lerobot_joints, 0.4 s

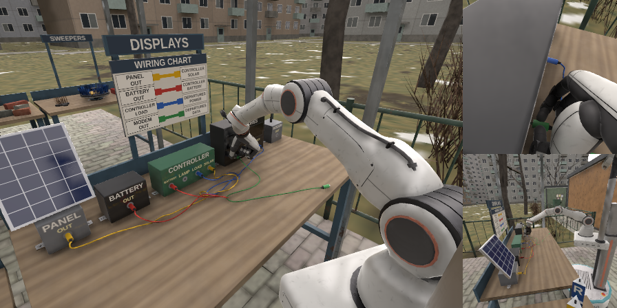R joints -5 64 54 -42 48 89, 910 33 33, 26 32 -91, 37 -90 -21, 0, tips 22 52 154, 27 80 156, 9 64 89, -14 61 80, -31 60 72. Torso joints 537. Base. Camera -116 380 594, 85 -27 -44, -30 -95 -1
{"j1.pos": -5.2, "j2.pos": 63.9, "j3.pos": 53.6, "j4.pos": -42.2, "j5.pos": 47.9, "j6.pos": 88.7, "grip.pos": 0, "thumb_x.pos": 22.2, "thumb_y.pos": 51.8, "thumb_z.pos": 154.3, "index_x.pos": 27.0, "index_y.pos": 79.7, "index_z.pos": 156.4, "middle_x.pos": 9.2, "middle_y.pos": 63.9, "middle_z.pos": 89.5, "ring_x.pos": -14.3, "ring_y.pos": 61.3, "ring_z.pos": 79.7, "little_x.pos": -31.5, "little_y.pos": 59.6, "little_z.pos": 72.2, "t1.pos": 536.6, "forward.pos": 0.0, "left.pos": 0.0, "turn_left.pos": 0.0}

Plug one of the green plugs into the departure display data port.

{"j1.pos": -5.5, "j2.pos": 65.7, "j3.pos": 50.1, "j4.pos": -42.0, "j5.pos": 49.7, "j6.pos": 87.3, "grip.pos": 0, "thumb_x.pos": 28.3, "thumb_y.pos": 75.8, "thumb_z.pos": 141.3, "index_x.pos": 30.5, "index_y.pos": 56.4, "index_z.pos": 141.1, "middle_x.pos": 9.2, "middle_y.pos": 63.9, "middle_z.pos": 89.4, "ring_x.pos": -14.7, "ring_y.pos": 60.7, "ring_z.pos": 79.9, "little_x.pos": -31.0, "little_y.pos": 59.7, "little_z.pos": 72.1, "t1.pos": 536.5, "forward.pos": 0.1, "left.pos": 0.0, "turn_left.pos": 0.0}
